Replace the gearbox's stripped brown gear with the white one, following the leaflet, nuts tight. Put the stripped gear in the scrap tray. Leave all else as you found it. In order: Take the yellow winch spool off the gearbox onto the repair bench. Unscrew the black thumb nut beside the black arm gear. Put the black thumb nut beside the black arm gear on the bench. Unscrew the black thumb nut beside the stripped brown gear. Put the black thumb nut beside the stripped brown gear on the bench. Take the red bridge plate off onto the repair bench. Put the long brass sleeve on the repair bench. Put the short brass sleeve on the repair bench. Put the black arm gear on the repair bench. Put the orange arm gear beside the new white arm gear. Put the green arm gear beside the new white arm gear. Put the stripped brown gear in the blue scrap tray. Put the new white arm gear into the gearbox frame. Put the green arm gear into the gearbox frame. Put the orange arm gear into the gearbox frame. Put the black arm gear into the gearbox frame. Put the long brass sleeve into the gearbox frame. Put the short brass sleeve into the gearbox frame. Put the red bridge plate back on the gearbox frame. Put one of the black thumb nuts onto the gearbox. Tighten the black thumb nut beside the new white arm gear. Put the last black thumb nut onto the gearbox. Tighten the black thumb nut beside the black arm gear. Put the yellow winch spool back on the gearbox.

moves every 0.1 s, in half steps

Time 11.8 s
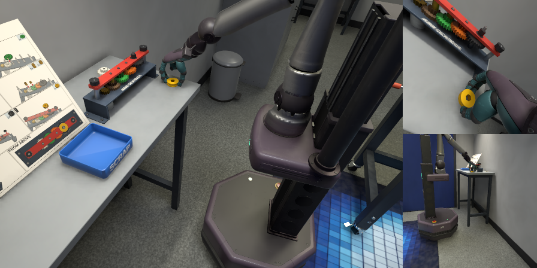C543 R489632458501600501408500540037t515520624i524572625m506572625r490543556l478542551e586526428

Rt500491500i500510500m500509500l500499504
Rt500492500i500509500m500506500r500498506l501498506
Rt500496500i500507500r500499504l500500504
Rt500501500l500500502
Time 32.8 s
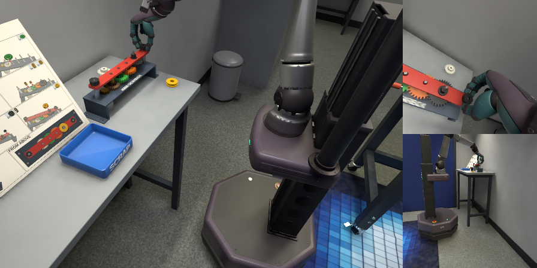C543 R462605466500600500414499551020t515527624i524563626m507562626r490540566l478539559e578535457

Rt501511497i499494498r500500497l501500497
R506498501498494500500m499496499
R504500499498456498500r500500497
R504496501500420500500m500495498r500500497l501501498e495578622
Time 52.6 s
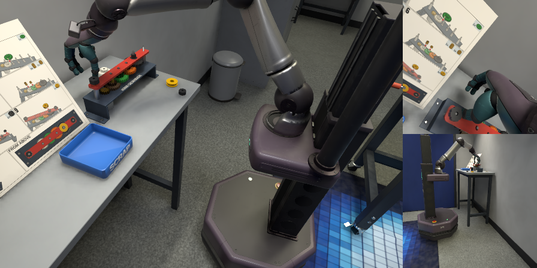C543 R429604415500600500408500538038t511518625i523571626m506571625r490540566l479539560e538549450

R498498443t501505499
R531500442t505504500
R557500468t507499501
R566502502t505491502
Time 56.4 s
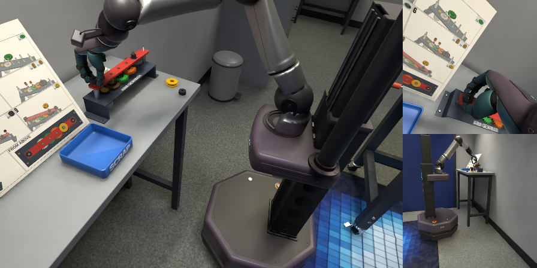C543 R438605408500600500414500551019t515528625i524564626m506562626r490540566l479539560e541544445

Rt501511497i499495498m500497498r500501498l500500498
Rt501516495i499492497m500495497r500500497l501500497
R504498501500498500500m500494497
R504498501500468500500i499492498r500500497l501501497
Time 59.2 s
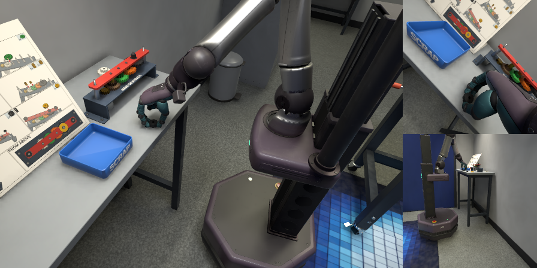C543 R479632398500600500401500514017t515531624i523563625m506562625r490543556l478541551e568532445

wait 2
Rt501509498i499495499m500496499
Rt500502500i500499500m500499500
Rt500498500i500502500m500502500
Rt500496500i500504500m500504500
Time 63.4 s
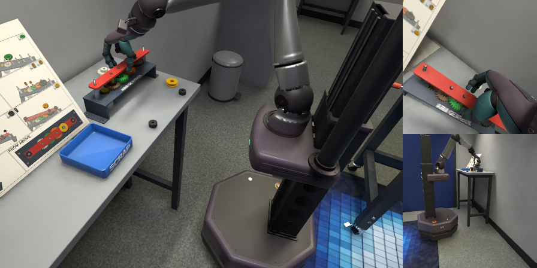C543 R449609436500600500408500538042t515518625i524575626m506576625r490540566l478539559e561541460

hold
Rt500503500i500497500m500498500
Rt500506500i500494500m500495500
hold
Rt500505500i500494500m500495500
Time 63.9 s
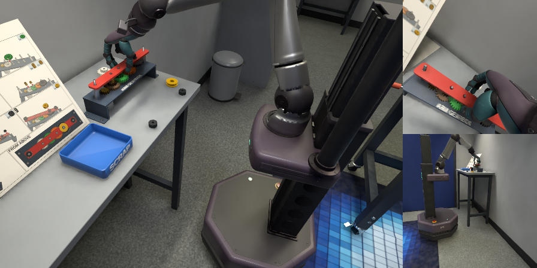C543 R449609436500600500408500538033t515523625i524571626m506572625r490540566l478539559e561541460

Rt500505500i500494500m500495500
R502500502t500505500i500494500m500495500
Rt500500499i500499500m500498500
Rt501508498i499495498m500498499r500500499
Rt501517495i499492497m500495497r500500497l501501498
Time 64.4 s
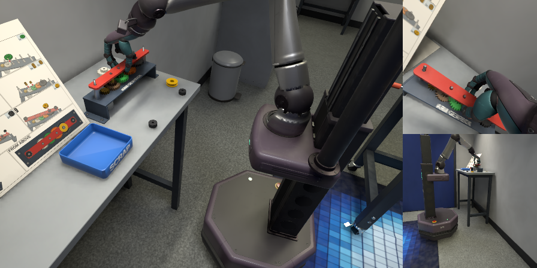C543 R449609436500600500408500538029t515524624i524568626m506568625r490540566l478539559e561541460

Rt502524493i499488496m500491496
Rr500500497l501501497
R504484501t502522494r500500497
R504464501r500500497l500500498e477514509
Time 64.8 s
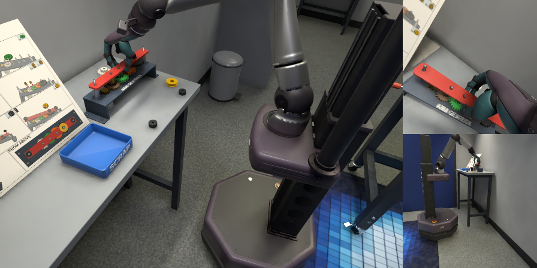C543 R449609436500600500408500538027t515526624i524567625m507567625r490540562l479540556e561541460

R504448501r500500497l500500498e479512506
R504440501e479512506
R514442497r500501497l500501498e486506503
R529448490e498500498
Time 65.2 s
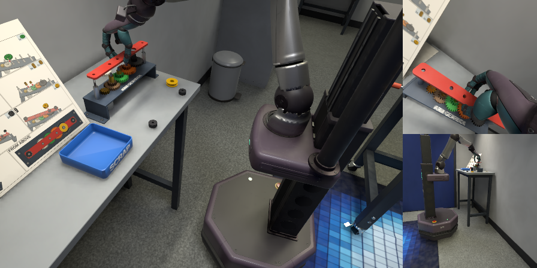C543 R449600436500600500408500538027t515526624i524567625m507568625r490540559l479540554e563540459

R557458480e523488491
R587468465r500501498l500501498e549478481
R614480458e574472472
R629488452e584476474
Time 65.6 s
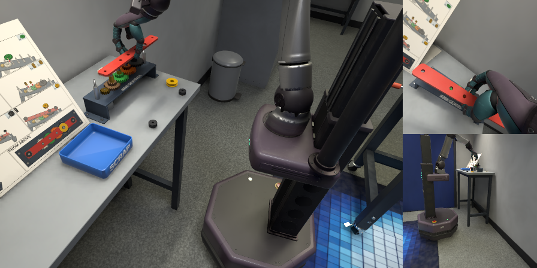C543 R461594431500600500408500538027t515526624i524567625m507568625r490542557l478542552e574534454

R631504450t503522494r499501499l500500499e579484486
R623520454e564496501
R606546459
R587574467
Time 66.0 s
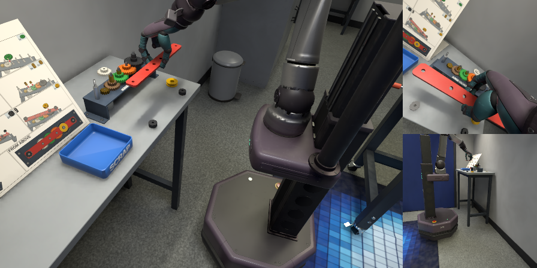C543 R480597423499600501408499539026t515526624i524567625m507568625r490542556l478542551e590533453

R564602476
R546620484499500496500
R529622492
R520614496e459472421
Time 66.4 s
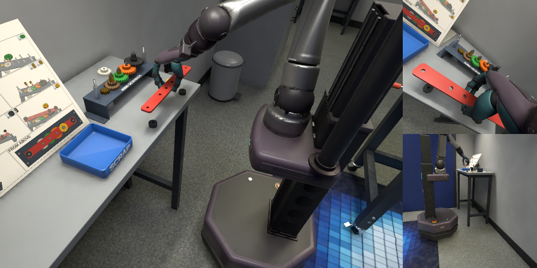C543 R487615420500600500408500539026t515526624i524567625m507568625r489542556l478542551e591532450

R515588501e459478429
R513562503e460484447
R511534504e469492468
R511514504e474496485
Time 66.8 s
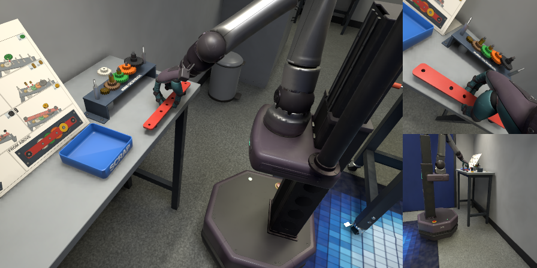C543 R488628420501600500408501539026t515526624i524567625m507568625r489542556l478542551e587528440

Re482500500
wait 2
R511494502t503520494i498490497m499492497r500501500
Rt501509498i499495499m500496499
Rt500499500i500501500m500501500r500499500
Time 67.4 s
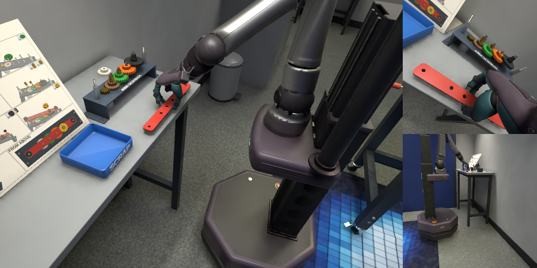C543 R488629420501600500408501539027t515525624i524567625m506568625r490543556l478542551e586528439

Rt500497500i500503500m500503500r500499500
Rt500496500i500504500m500505500
Rt500494500i500506500m500506500r500499502l500499501
Rt500496500m500504500r500499506l501498505
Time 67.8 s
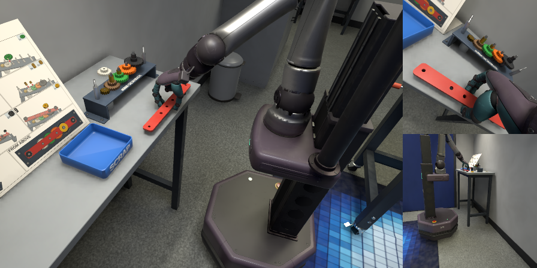C543 R488629419501600500408501539038t515520624i524573625m507574625r490541557l478541551e586528439

Rl501499504
Rl501498504
Rr500500502l501498503
Rr500500502
R511474502t500501500r500500502l500500502e493506526
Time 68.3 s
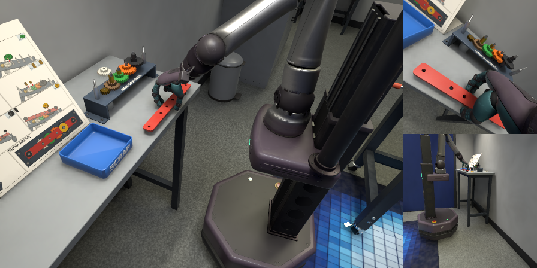C543 R488629419501600500408501539041t515519624i524575625m506574625r490541563l479538557e586528439

R509446502r500500502e506510538
R503414504r500500502l500500501e511514553
R493390504l501500501
R478386503
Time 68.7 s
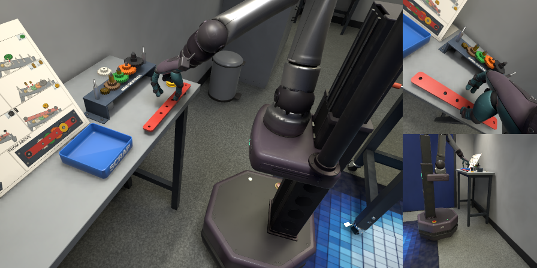C543 R487618420500600500408500539040t515519624i524575625m506574625r490541565l479538559e590531447

R458398505e467504509
R437422509500500500500e440500494
R417448511e416500487
R401472515e392506492
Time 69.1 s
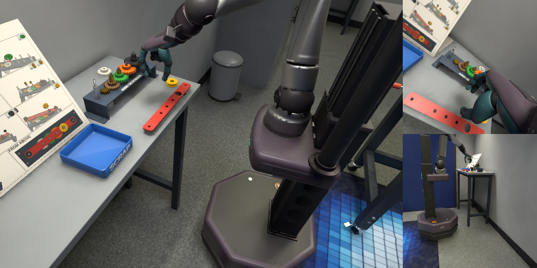C543 R476603421501600500408501539040t515519624i524575625m506574625r490541565l479539559e585531449

R387488516500500502500e368520505
R379500515e352538527
R377512516e345554539
R388526513e353562539
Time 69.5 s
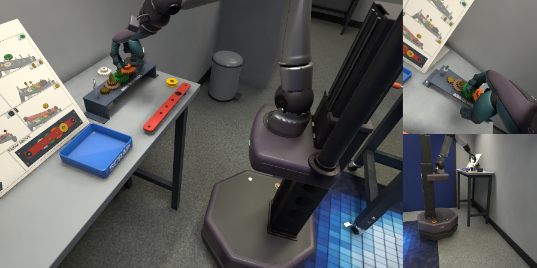C543 R456602423500600500408501539040t515520624i524575625m506574625r490541566l479539559e567534450

R418538509e380558531
R450546506
R478548503
R492542502
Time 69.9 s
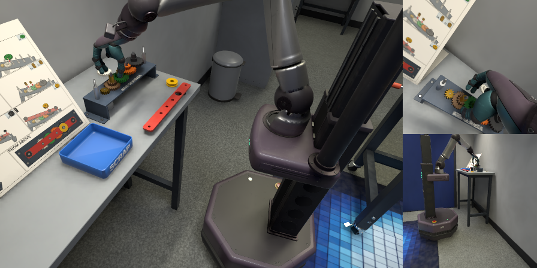C543 R445608424500600500408500539040t515520624i524575625m506574625r490541566l479539559e555540453

R500528502
hold
hold
R504500501
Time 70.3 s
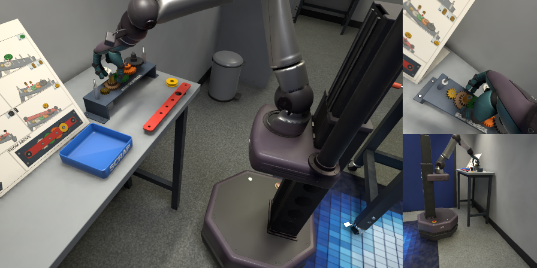C543 R445612424500600500408500539040t515520624i524575625m506574625r490541566l479539559e554540453

hold
Rt500502500i500497500m500499501
Rt500505500i500495500m500496501
Ri500495500
Rt500505500i500495500m500494500
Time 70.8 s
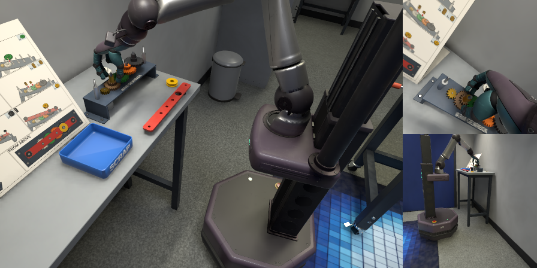C543 R445612424500600500408500539031t515524624i524570625m506571626r490541566l479539559e554540453

Rt500504500i500495500m500494500
Rt500504500i500495500m500494500
Rt500504500i500495500m500494500
Rt500504500i500495500m500494500
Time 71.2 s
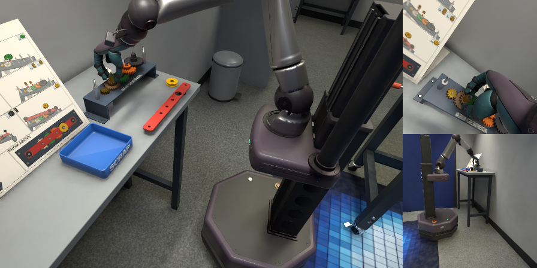C543 R445612424500600500408500539020t515528624i524564626m506563626r490541566l479539559e554540453

Rt500504500i500494500m500494500
Rt500504500i500494500m500494500
Rt500505500i499494500m500494500
Rt500505500i499494500m500494500
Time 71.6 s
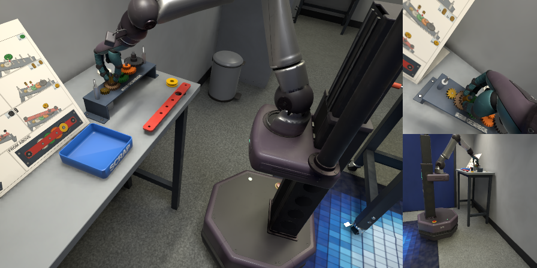C543 R444612424500600500408500539009t515533625i524557626m507557626r490541566l479539559e554540453

Rt500503500m500499499
Rt500504499i499497499m500497498
Rt501509497i499496498m499495497r500500498l500501498
Rt501508497r500500497l501500497
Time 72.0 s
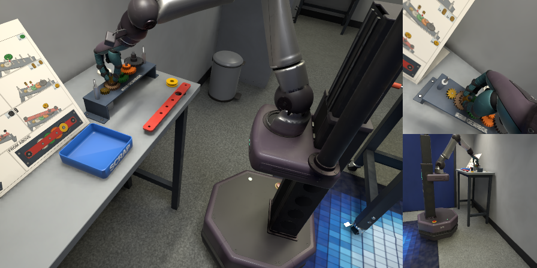C543 R445612424500600500408500539008t515534625i524557626m506557626r490541565l479539558e554540453

Rt501507498
R504484501t500506498m500496498r500500497l501500497
R504462501r500500497
R504442501l500500498
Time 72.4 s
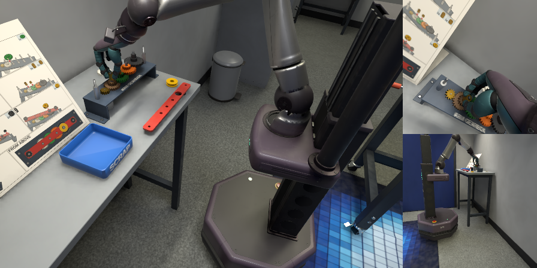C543 R445608424500600500408500539006t516535624i524556626m506556625r490541561l479539555e554540452

R504432501t499506498r500500497l500501498e482510504
R512436498e486508503
R525444491r500501498e496502501
R553458481t500507498r500501498l500501499e517490494
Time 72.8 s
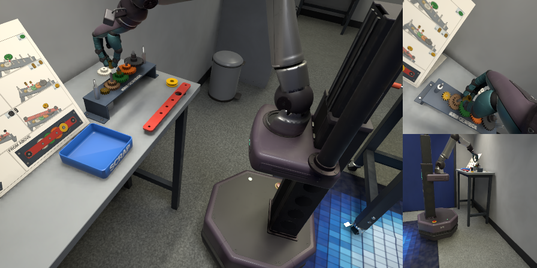C543 R446598424500600500408500539006t515534624i524556626m506556625r490541558l479540553e557538451

R583472468l500501499e544478485
R600492461r500501498l500501499e557474478
R602512460i499496498l500501499e556476474
R589542467t500509497m500496498r500501499e539484480
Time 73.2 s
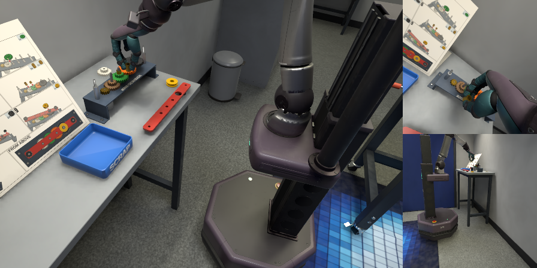C543 R461598417500600500408499539006t515535624i524556625m506556625r490542557l478541551e570532446

R572574475e514492489
R552602483e482504502
R534620489t500508498e452514516
R522620495e430522527
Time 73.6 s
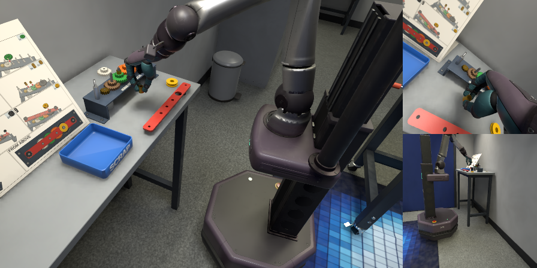C543 R469615414500600500408500539006t515535624i524556625m506556625r490542556l478542551e574530442

R512610498e421528533
R508588500
R506568501
R504542501
